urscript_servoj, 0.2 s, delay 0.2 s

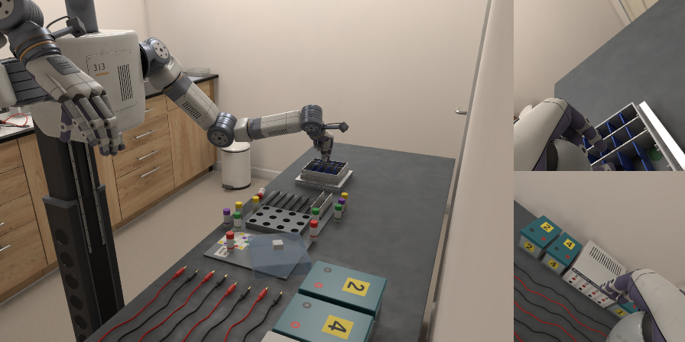R joints 102 87 -72 123 -95 85 -144, 444 -375 423, 0 0 -100, 100 0 0, 96, tips 15 -12 123, 21 106 124, 4 106 125, -13 107 122, -28 104 102. L joints 29 26 0 75 -20 -96 76, 562 542 89, 2 11 -99, 1 -99 -11, 5, tips 15 -32 125, 16 -62 125, 7 -43 71, -10 -40 63, -22 -39 56. Torso joints 825. Base. Camera 985 -832 632, -42 82 -38, 89 45 -1
servoj([1.7723, 1.5117, -1.2481, 2.1459, -1.6578, 1.4834, -2.5075]) # right
rq_move(0) # right
set_thumb([0.015, -0.012, 0.123]) # right
set_index([0.021, 0.106, 0.124]) # right
set_middle([0.004, 0.106, 0.125]) # right
set_ring([-0.013, 0.107, 0.122]) # right
set_little([-0.028, 0.104, 0.102]) # right
servoj([0.5004, 0.4508, -0.0036, 1.3096, -0.3453, -1.6777, 1.3272]) # left
rq_move(241) # left
set_thumb([0.015, -0.032, 0.125]) # left
set_index([0.016, -0.062, 0.125]) # left
set_middle([0.007, -0.043, 0.071]) # left
set_ring([-0.010, -0.040, 0.063]) # left
set_little([-0.022, -0.039, 0.056]) # left
set_torso([0.825])
set_base([0.000, 0.000, 0.0000])

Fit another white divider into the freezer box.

servoj([1.7725, 1.5116, -1.2479, 2.1467, -1.6580, 1.4838, -2.5068]) # right
servoj([0.4106, 0.4738, -0.0481, 1.4994, -0.2092, -1.6100, 1.1393]) # left
rq_move(244) # left
set_thumb([0.016, -0.032, 0.125]) # left
set_index([0.016, -0.061, 0.125]) # left
set_middle([0.007, -0.043, 0.073]) # left
set_ring([-0.010, -0.041, 0.066]) # left
set_little([-0.022, -0.040, 0.059]) # left
set_base([0.000, 0.000, 0.0003])
